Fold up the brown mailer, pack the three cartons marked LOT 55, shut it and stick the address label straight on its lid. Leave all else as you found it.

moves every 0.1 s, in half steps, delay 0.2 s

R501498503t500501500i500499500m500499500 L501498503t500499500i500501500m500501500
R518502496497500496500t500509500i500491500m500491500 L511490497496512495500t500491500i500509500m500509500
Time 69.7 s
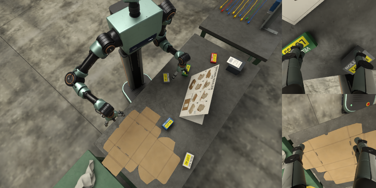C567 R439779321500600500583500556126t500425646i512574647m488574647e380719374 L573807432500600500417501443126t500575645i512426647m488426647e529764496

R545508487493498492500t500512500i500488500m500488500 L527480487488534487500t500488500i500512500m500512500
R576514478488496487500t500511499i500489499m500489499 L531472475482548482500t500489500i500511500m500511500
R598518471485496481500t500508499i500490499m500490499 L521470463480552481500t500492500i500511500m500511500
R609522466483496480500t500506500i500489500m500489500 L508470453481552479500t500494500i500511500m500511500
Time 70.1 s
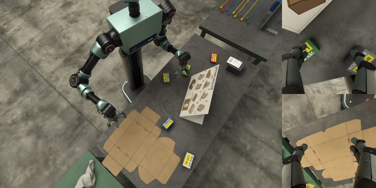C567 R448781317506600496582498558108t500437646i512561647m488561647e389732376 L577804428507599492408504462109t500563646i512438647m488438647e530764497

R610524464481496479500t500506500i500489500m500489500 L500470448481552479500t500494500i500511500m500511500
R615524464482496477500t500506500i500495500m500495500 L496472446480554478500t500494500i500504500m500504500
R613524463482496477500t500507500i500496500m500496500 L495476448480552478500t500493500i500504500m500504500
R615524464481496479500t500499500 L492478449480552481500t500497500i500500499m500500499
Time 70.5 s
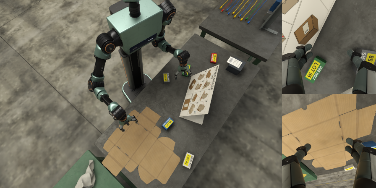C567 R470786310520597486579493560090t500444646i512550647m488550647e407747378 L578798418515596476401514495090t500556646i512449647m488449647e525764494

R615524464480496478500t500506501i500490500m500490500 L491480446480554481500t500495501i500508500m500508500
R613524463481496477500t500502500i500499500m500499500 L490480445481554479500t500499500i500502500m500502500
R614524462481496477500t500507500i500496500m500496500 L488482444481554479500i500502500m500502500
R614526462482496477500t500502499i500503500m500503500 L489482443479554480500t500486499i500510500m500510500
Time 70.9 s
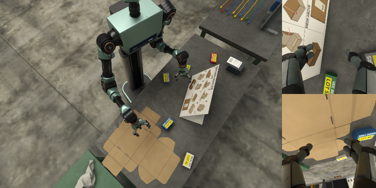C567 R498792301538589474575487565078t500450646i512544647m488544647e433756381 L576793404515588455412533534080t500551647i512454647m488454647e520763490

R611526462482496477500i500503500m500503500 L491484444479552480500t500498499i500499500m500499500
R608524465481496479500t500499500 L491486444480554481500
R595520468483498480500 L491488444480554481500
R577518472486498484500 L493490443480554478500
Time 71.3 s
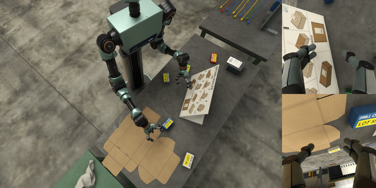C567 R523798292552578466570484569078t500452645i512547647m488547647e451755380 L574790391506579439437551559074t500546646i512455647m488455647e524764488

R557514480488500487500 L493494443480552478500
R536508487493500492500 L495500444480552481500
L499506450483546485500
R500498500499500497500 L499504466488532487500
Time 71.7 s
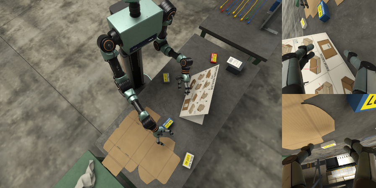C567 R537801287559570461568483571080t500451646i512547647m488547647e460751377 L572789378491569429471567568078t500549645i512453647m488453647e532765483

L500500487494514495500
hold
hold
hold
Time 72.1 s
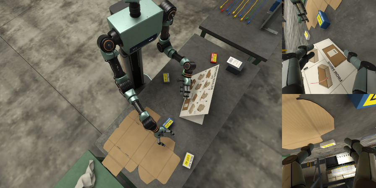C567 R537801287560570460568482571080t500451646i512547647m488547647e460751377 L573790373484566427485572568079t500549645i512453647m488453647e537765480

hold
hold
R497496501 L498498504
hold
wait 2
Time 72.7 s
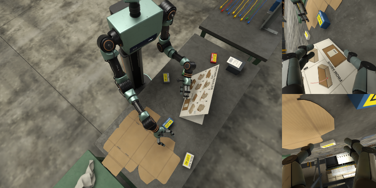C567 R537801287560570460568483571080t500451646i512547647m488547647e460751377 L572790373484566427484572568079t500549645i512453647m488453647e537765481

hold
B499498501
B498493502
L497498501 B496485504
B494477507
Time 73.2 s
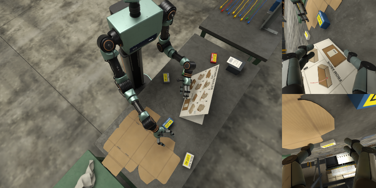C567 R537801287560570460568483572080t500451646i512547647m488547647e459751377 L572790373484566427484572568079t500549645i512453647m488453647e536765480

B491469509
L492496498501500498500 B490462511
B488456513
B487450515
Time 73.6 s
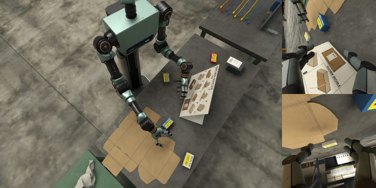C567 R530801285560570462566483573080t500451646i512547647m488547647e449751372 L564790371485566426483572568079t500549645i512453647m488453647e523765477

B486446516
B485441517
B484438518
B483434519
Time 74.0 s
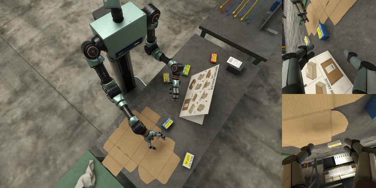C567 R517801279562570464563483576080t500451646i512547647m488547647e431751363 L546790368489566426480572567079t500549645i512453647m488453647e500765471

B482432520
B482429521
B482431520
B482430520
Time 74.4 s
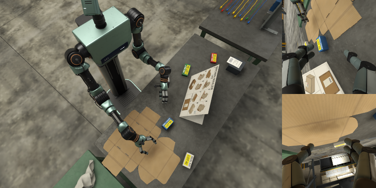C567 R502801273564570468559483579080t500451646i512547647m488547647e414751353 L527790362493566425476572566079t500549645i512453647m488453647e479765464

B482433520
B483433520
B484439518
B485441517
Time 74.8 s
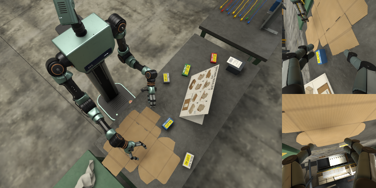C567 R483801262566570472553482583080t500451646i512547647m488547647e388751335 L501790353498566425472572564079t500549645i512453647m488453647e444765451

B485445516
B487451515
B489458513
B491464511
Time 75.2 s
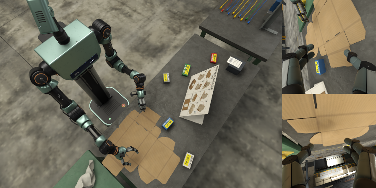C567 R469801254567570476549482585080t500451646i512547647m488547647e371751322 L483790346502566425469572563079t500549645i512453647m488453647e421765441

B492472508
B494478506
B496486504
B498493502
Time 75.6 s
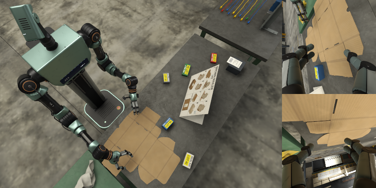C567 R461801249568570478546482587080t500451646i512547647m488547647e363751315 L473790341504566425467572562079t500549645i512453647m488453647e409765435

hold
hold
hold
hold
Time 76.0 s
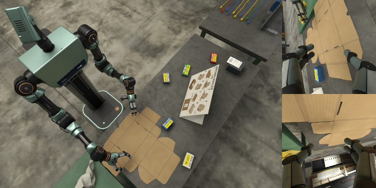C567 R460801248568570478546482587080t500451646i512547647m488547647e361751314 L471790340505566425467572562079t500549645i512453647m488453647e408765434

hold
L520500483505512487500
L547502465510526471500
L563506456514534464500
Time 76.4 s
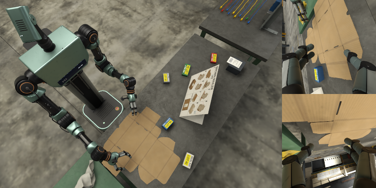C567 R460801248568570478546482587080t500451646i512547647m488547647e361751314 L471790340504567425468572562079t500549645i512453647m488453647e410765432

L570508450514540460500
L570508450515540458500
L567510451516540456500
L567514449516540456500
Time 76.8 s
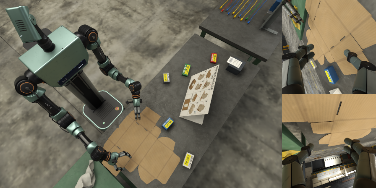C567 R460801248568570478546483587080t500451646i512547647m488547647e361751314 L483791331504571430501570571079t500549645i512453647m488453647e421762422

L567516451515538458500
L565520452515538458500
L559526456514536460500
L548526464511530465500
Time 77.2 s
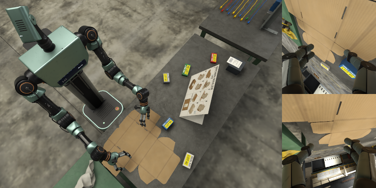C567 R460801248568570478546483587080t500451646i512547647m488547647e361751314 L501796319508578438547552571079t500549645i512453647m488453647e437751406

L536522473509524473500
L517512489505512485500
L504502497
hold
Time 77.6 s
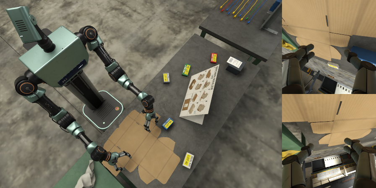C567 R460801248568570478546483587080t500451646i512547647m488547647e361751314 L510801311513580442571533562079t500549645i512453647m488453647e444743399

L498496504500500500500
hold
R499502502 L499502502
R502522501 L498518504
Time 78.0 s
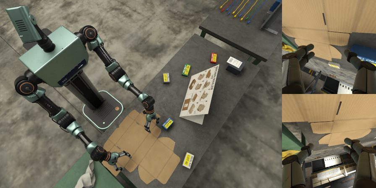C567 R460801248568570478546482587080t500451646i512547647m488547647e361751314 L510802311514580442572532562079t500549645i512453647m488453647e444743399

R504544502 L500538504
R505558503 L499548506
R505558503 L500548504
R502548501 L499538502
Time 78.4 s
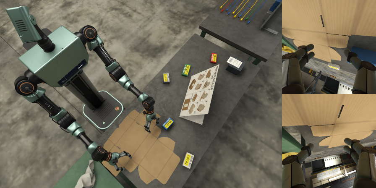C567 R460806248568570478546482587080t500451646i512547647m488547647e362750313 L511806311513580442572532562079t500549645i512453647m488453647e445742398

R498532504 L496526503
R492514512 L486512506
R486502520 L477502511
R477502528 L467500517
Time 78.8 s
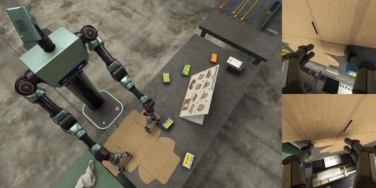C567 R462817248568569478546483587080t500451646i512547647m488547647e366747312 L511815311514580442572532562078t500548645i512453647m488453647e448739397

R471502530 L466500523
R461502536 L459500531
R451502543 L453500539
R443502550502502501500t500501500 L447500547
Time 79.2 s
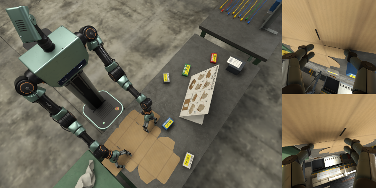C567 R457817253568569477546483587080t500451646i512547647m488547647e359754318 L505815315514580442572532562078t500548645i512453647m488453647e439749403

R438502556 L442500551499502502500
R436502559 L441500555t500501501
R437502562502502501500 L441502558500502500500
R440502566 L444502561500502500500
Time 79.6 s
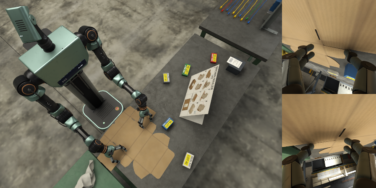C567 R447817262568570477546483587079t500451646i512547647m488547647e348760327 L496815323514580442572532561079t500549645i512453647m488453647e429756410

R445502564503502499500 L449502561
R451502565503502499500 L453502561501502503500
R458502564 L461502559
R466504561502502501500 L469502556t500500499
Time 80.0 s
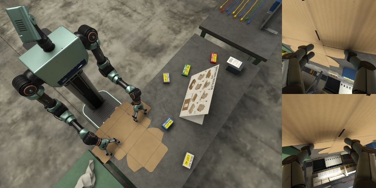C567 R435817274568569476547483587079t500451646i512547647m488547647e335764339 L484815335514580442573532560079t500549646i512453647m488453647e416762421

R474504556 L475502553499502502500
R482504549 L484502548
R490502542 L493502539
R495502531504502500500 L496500529
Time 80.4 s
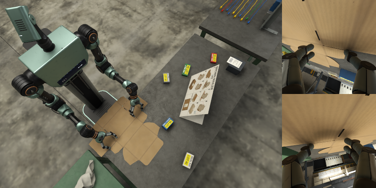C567 R428817288568569475548484586080t500451645i512547647m488547647e327765354 L477815348512580441574532559078t500548645i512453647m488453647e409765434

R498502521 L499500520
R498504513 L499500511
Rt500502500 Lt500502500
hold
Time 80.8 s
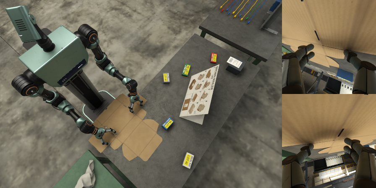C567 R427817293567569475549483586080t500450645i512547647m488547647e328764358 L477815353512580441574532559078t500548645i512453647m488453647e409765438

Rt500503500
R497502505t500506500i500496500m500496500
R497496501t500513500i500488500m500488500 L504492502t500503501
R498486495i500488500m500488500 L509484505
R496468494t500510500i500488500m500488500 L507468504
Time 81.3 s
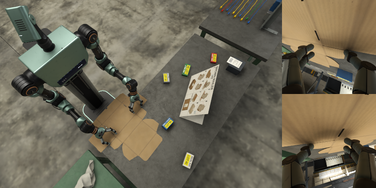C567 R427817293567570475549483586072t500454645i512543647m488543647e327764358 L477815354512580442574532559079t500549645i512453647m488453647e410765439

R492456498t500511500i500489500m500489500 L498458504500496504500t500499500
R474462516511502497500t500507499i500494499m500494499 L484468492505476525500
R456468534522502493500t500502500i500497500m500497500 L472484477508456547500t500498500
R436474550531504489500t500504499i500496499m500496499 L465494467509446556500
